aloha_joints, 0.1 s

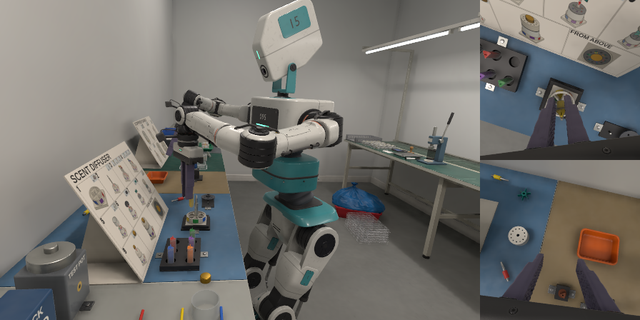R joints 95 74 -81 127 -101 91 65, 439 -328 179, 37 -9 -92, -22 -97 0, 60. L joints 84 22 -78 97 -95 100 85, 446 63 116, 0 0 -100, 21 -98 0, 16. Torso joints 348. Base. Camera 641 918 449, -39 -89 -24, -92 39 5
[1.458, 0.392, -1.361, 1.693, -1.657, 1.745, 1.490, 0.12, 1.651, 1.292, -1.416, 2.221, -1.771, 1.581, 1.137, 0.47, 0.348, 0.000, 0.000, 0.000]

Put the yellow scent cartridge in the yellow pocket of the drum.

[1.418, 0.400, -1.387, 1.699, -1.696, 1.706, 1.479, 0.00, 1.651, 1.292, -1.417, 2.221, -1.772, 1.581, 1.136, 0.47, 0.348, 0.000, 0.000, 0.000]
